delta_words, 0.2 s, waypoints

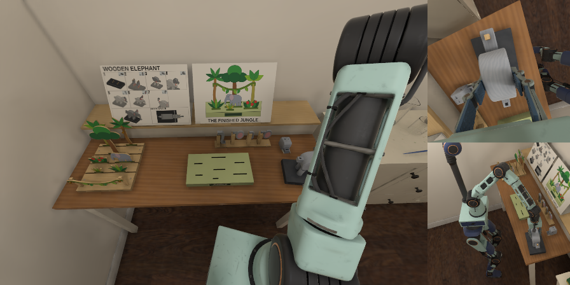R 457 604 392, 1 100 0, -10 1 -99, 57. Base. Camera 747, 0 78 63, 100 0 0

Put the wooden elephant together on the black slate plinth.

R down 4 tipaway 0 close 15
